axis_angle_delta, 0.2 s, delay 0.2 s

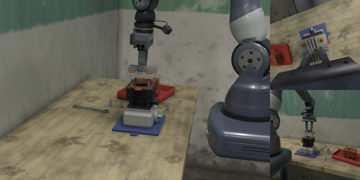R 410 -110 969, 1 0 -100, 3 100 0, 32. Base. Camera 203 1101 1238, 18 -94 -27, -98 -20 3

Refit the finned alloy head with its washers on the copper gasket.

position: 0.0 0.0 -1.0; rotation: -0.01 0.11 0.99 0.5; gripper: 0.0
base: 0.0 0.0 0.0
